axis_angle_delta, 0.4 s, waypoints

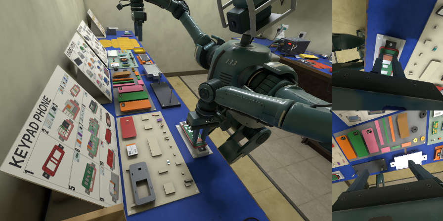R 433 -348 280, 0 0 -100, 0 -100 0, 110. L 310 230 40, 0 0 -100, 100 0 0, 25. Base. Camera 580 596 480, -27 -76 -59, -95 30 5

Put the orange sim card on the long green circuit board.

right position: 0.0 0.0 0.0
left position: 0.0 0.0 -0.4; rotation: -0.54 0.84 -0.03 0.2; gripper: 2.4
